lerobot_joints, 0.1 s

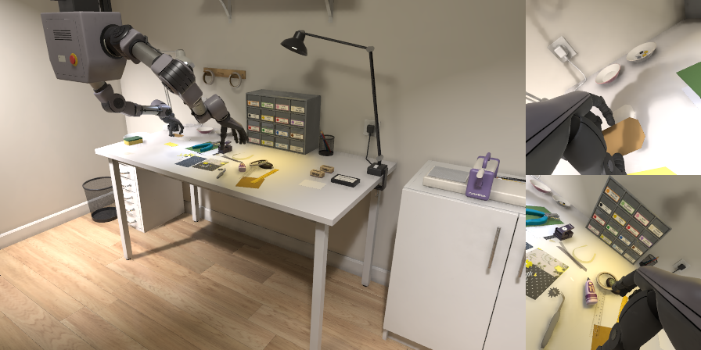R joints -47 71 119 11 -32 61, 350 -445 166, 0 0 -100, 100 0 0, 96, tips 15 -12 123, 26 105 124, 5 106 125, -16 106 122, -40 102 103. L joints 24 -7 55 -17 -43 23, 617 211 38, 2 -6 -100, -98 -21 0, 26, tips 15 -18 108, 23 -74 109, 5 -43 70, -11 -41 62, -27 -38 57. Torso joints 615. Base. Camera -914 -1530 675, 75 54 -37, 58 -81 -1
{"right_j1.pos": -46.8, "right_j2.pos": 70.6, "right_j3.pos": 119.3, "right_j4.pos": 11.1, "right_j5.pos": -31.8, "right_j6.pos": 61.1, "right_grip.pos": 100, "right_thumb_x.pos": 15.0, "right_thumb_y.pos": -12.0, "right_thumb_z.pos": 123.1, "right_index_x.pos": 25.9, "right_index_y.pos": 105.4, "right_index_z.pos": 124.4, "right_middle_x.pos": 5.0, "right_middle_y.pos": 106.3, "right_middle_z.pos": 125.3, "right_ring_x.pos": -16.1, "right_ring_y.pos": 106.2, "right_ring_z.pos": 121.7, "right_little_x.pos": -39.7, "right_little_y.pos": 102.0, "right_little_z.pos": 103.2, "left_j1.pos": 23.7, "left_j2.pos": -7.3, "left_j3.pos": 55.4, "left_j4.pos": -17.4, "left_j5.pos": -43.1, "left_j6.pos": 22.8, "left_grip.pos": 27, "left_thumb_x.pos": 15.4, "left_thumb_y.pos": -18.1, "left_thumb_z.pos": 108.4, "left_index_x.pos": 23.4, "left_index_y.pos": -74.4, "left_index_z.pos": 109.3, "left_middle_x.pos": 5.0, "left_middle_y.pos": -43.2, "left_middle_z.pos": 70.0, "left_ring_x.pos": -11.5, "left_ring_y.pos": -40.8, "left_ring_z.pos": 62.0, "left_little_x.pos": -27.3, "left_little_y.pos": -38.4, "left_little_z.pos": 56.6, "t1.pos": 614.7, "forward.pos": 0.0, "left.pos": 0.0, "turn_left.pos": 0.0}

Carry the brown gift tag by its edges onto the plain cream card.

{"right_j1.pos": -46.8, "right_j2.pos": 70.4, "right_j3.pos": 119.4, "right_j4.pos": 11.1, "right_j5.pos": -31.9, "right_j6.pos": 60.8, "right_grip.pos": 100, "right_thumb_x.pos": 15.0, "right_thumb_y.pos": -12.0, "right_thumb_z.pos": 123.1, "right_index_x.pos": 25.9, "right_index_y.pos": 105.4, "right_index_z.pos": 124.4, "right_middle_x.pos": 5.0, "right_middle_y.pos": 106.3, "right_middle_z.pos": 125.3, "right_ring_x.pos": -16.1, "right_ring_y.pos": 106.2, "right_ring_z.pos": 121.8, "right_little_x.pos": -39.7, "right_little_y.pos": 102.0, "right_little_z.pos": 103.2, "left_j1.pos": 20.7, "left_j2.pos": -7.1, "left_j3.pos": 66.1, "left_j4.pos": -18.6, "left_j5.pos": -51.7, "left_j6.pos": 26.1, "left_grip.pos": 24, "left_thumb_x.pos": 15.5, "left_thumb_y.pos": -19.8, "left_thumb_z.pos": 108.1, "left_index_x.pos": 23.5, "left_index_y.pos": -72.1, "left_index_z.pos": 108.7, "left_middle_x.pos": 5.0, "left_middle_y.pos": -43.2, "left_middle_z.pos": 69.9, "left_ring_x.pos": -11.4, "left_ring_y.pos": -40.8, "left_ring_z.pos": 61.9, "left_little_x.pos": -27.0, "left_little_y.pos": -38.5, "left_little_z.pos": 56.5, "t1.pos": 614.7, "forward.pos": 0.0, "left.pos": 0.0, "turn_left.pos": 0.0}
